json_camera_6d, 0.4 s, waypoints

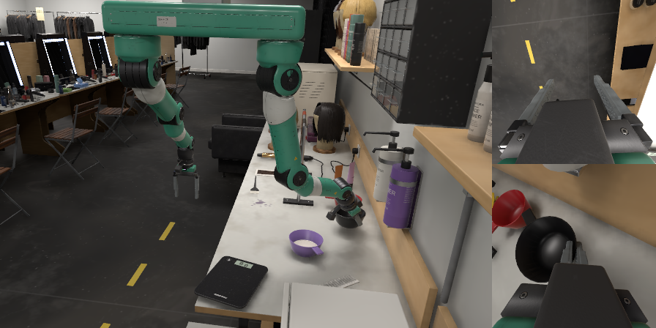R 436 224 1490, 45 57 68, 38 57 -73, 6. L -262 137 1695, -3 94 35, 99 8 -13, 80. Base. Camera 782, 3 -94 -35
{"right": {"position": [0.436, 0.224, 1.490], "rotation": [0.809, -0.586, -0.044, 0.376, 0.573, -0.728], "gripper": 0.006}, "left": {"position": [-0.262, 0.137, 1.695], "rotation": [0.144, -0.339, 0.930, 0.989, 0.076, -0.125], "gripper": 0.080}, "base": [0.000, 0.000, 0.000]}

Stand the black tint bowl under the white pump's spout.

{"right": {"position": [0.443, 0.259, 1.494], "rotation": [0.808, -0.585, -0.068, 0.353, 0.574, -0.739], "gripper": 0.000}, "left": {"position": [-0.262, 0.137, 1.695], "rotation": [0.144, -0.339, 0.930, 0.989, 0.077, -0.125], "gripper": 0.080}, "base": [0.000, 0.000, 0.000]}
